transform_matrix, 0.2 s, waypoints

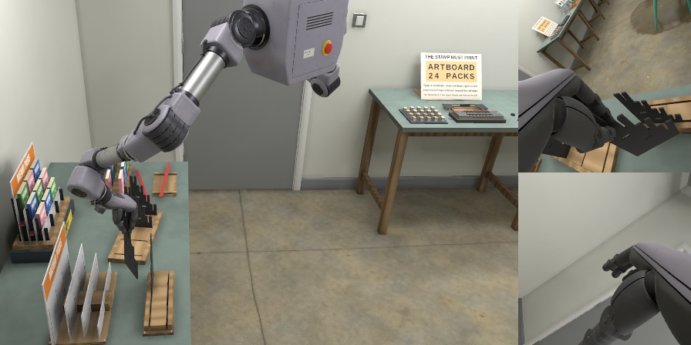R 537 -354 622, 55 -21 -80, 83 24 51, 96, tips 15 -12 123, 26 105 124, 5 106 125, -16 106 122, -40 102 103. L 166 527 225, 0 -2 -100, 18 98 -2, 0, tips 15 -39 124, 21 -52 126, 5 -53 125, -11 -47 122, -28 -49 109. Base. Camera -964 1237 1189, 57 -66 -50, -73 -68 6
right matrix: -0.084 0.828 0.554 0.537 0.947 0.240 -0.214 -0.354 -0.310 0.507 -0.804 0.622; gripper: 0.096; thumb: 0.015 -0.012 0.123; index: 0.026 0.105 0.124; middle: 0.005 0.106 0.125; ring: -0.016 0.106 0.122; little: -0.040 0.102 0.103
left matrix: -0.984 0.179 -0.003 0.166 0.179 0.984 -0.022 0.527 -0.001 -0.022 -1.000 0.225; gripper: 0.000; thumb: 0.015 -0.039 0.124; index: 0.021 -0.052 0.126; middle: 0.005 -0.053 0.125; ring: -0.011 -0.047 0.122; little: -0.028 -0.049 0.109
base: 0.000 0.000 0.000

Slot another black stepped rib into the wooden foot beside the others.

right matrix: -0.085 0.828 0.554 0.537 0.947 0.240 -0.213 -0.354 -0.310 0.507 -0.804 0.622
left matrix: -0.998 -0.061 0.011 0.218 -0.061 0.997 -0.036 0.501 -0.008 -0.037 -0.999 0.219; thumb: 0.016 -0.049 0.120; index: 0.020 -0.045 0.123; middle: 0.005 -0.051 0.124; little: -0.029 -0.049 0.109
